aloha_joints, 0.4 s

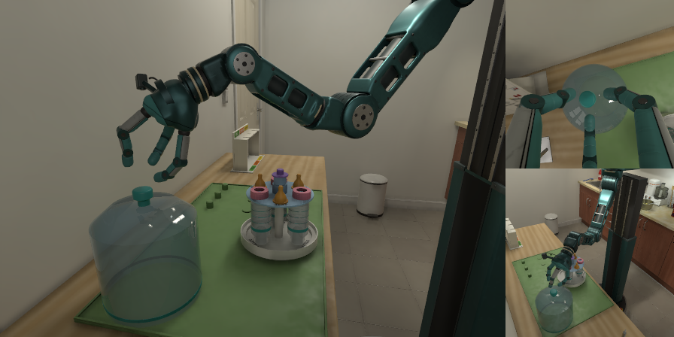R joints -29 34 86 0 -53 162, 649 277 274, 50 4 -87, -66 -63 -41, 50, tips 0 -33 152, 29 17 153, -29 17 152. Torso joints 836. Base. Camera 383 749 421, 14 -94 -30, -99 -15 -1
[-0.500, 0.591, 1.496, -0.001, -0.928, 2.822, 0.34, 0.000, -0.033, 0.152, 0.029, 0.017, 0.153, -0.029, 0.017, 0.152, 0.836, 0.000, 0.000, 0.000]

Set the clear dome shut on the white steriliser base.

[-0.496, 0.638, 1.435, 0.015, -0.962, 2.831, 0.34, 0.000, -0.033, 0.152, 0.029, 0.017, 0.153, -0.029, 0.016, 0.152, 0.836, 0.000, 0.000, 0.000]
